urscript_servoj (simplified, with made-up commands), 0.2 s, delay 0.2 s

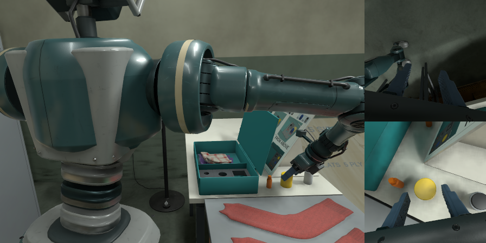R joints 69 80 -103 77 137 -43 97, 445 -469 874, 36 45 -82, 79 -62 1, 58. L joints 115 70 -120 132 92 -79 -46, 331 270 1020, 0 -1 -100, 96 -27 0, 51. Torso joints 464. Base. Camera -405 -339 1309, 91 30 -28, 30 -95 -3
right: servoj([1.2072, 1.3878, -1.7935, 1.3520, 2.3884, -0.7494, 1.6870])
right: rq_move(120)
left: servoj([2.0113, 1.2286, -2.1008, 2.3059, 1.6074, -1.3851, -0.8075])
left: rq_move(138)
set_torso([0.464])
set_base([0.000, 0.000, 0.0000])

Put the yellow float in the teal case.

right: servoj([1.2429, 1.3409, -1.8791, 1.3224, 2.4460, -0.7097, 1.6507])
right: rq_move(129)
left: servoj([2.0095, 1.2284, -2.1021, 2.3057, 1.6051, -1.3831, -0.8073])
set_torso([0.465])
set_base([0.000, 0.000, -0.0001])
